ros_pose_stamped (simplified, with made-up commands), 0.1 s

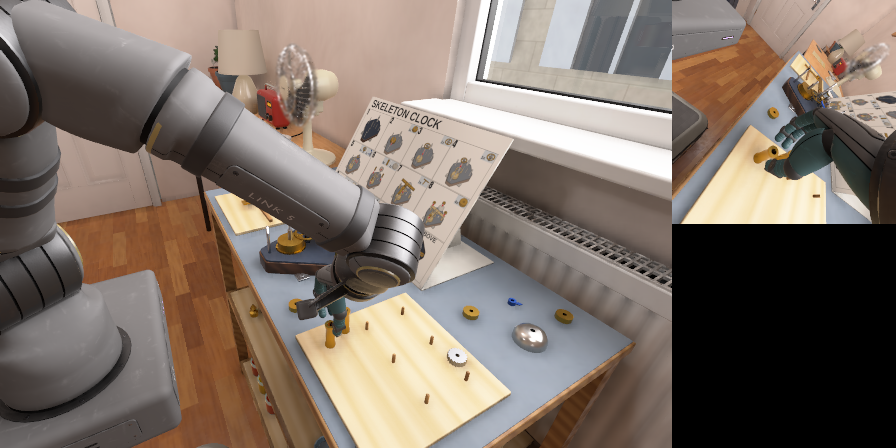R 394 -112 59, -1 0 -100, 13 99 0, 27, tips 13 20 105, 20 59 106, 5 59 105. Base. Camera 220 -437 428, 42 76 -50, 88 -48 1
pose: {position: {x: 0.3939, y: -0.1116, z: 0.0595}, orientation: {x: -0.066, y: -0.998, z: 0.001, w: 0.003}}
gripper: {position: 0.0267}
thumb: {thumb_x: 0.0125, thumb_y: 0.0198, thumb_z: 0.1048}
index: {index_x: 0.0201, index_y: 0.0593, index_z: 0.1057}
middle: {middle_x: 0.0053, middle_y: 0.0589, middle_z: 0.1052}
base: {forward: 0.0000, left: 0.0000, turn_left: 0.000}

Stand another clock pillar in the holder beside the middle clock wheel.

pose: {position: {x: 0.3922, y: -0.1112, z: 0.0453}, orientation: {x: -0.066, y: -0.998, z: 0.001, w: 0.003}}
gripper: {position: 0.0272}
thumb: {thumb_x: 0.0127, thumb_y: 0.0202, thumb_z: 0.1049}
index: {index_x: 0.0200, index_y: 0.0586, index_z: 0.1057}
middle: {middle_x: 0.0053, middle_y: 0.0591, middle_z: 0.1051}
